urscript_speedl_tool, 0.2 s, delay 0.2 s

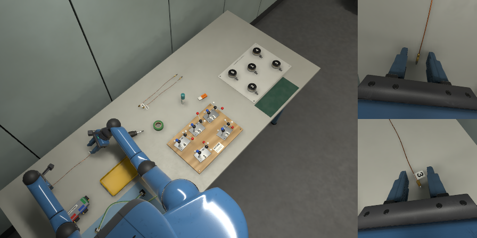R -533 1560 666, -68 68 -29, -47 -8 88, 39. L -743 1565 456, -10 99 13, 72 16 -67, 40. Base. Camera 1608, -2 88 48, 100 3 0

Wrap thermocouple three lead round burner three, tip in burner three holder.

speedl(in_tool([0.000, 0.000, 0.000, 0.00, 0.00, 0.00]), a=5) # right
rq_move(148) # right
speedl(in_tool([-0.002, 0.000, 0.002, 0.00, 0.00, 0.00]), a=5) # left
rq_move(147) # left
set_base([0.000, 0.000, 0.00])
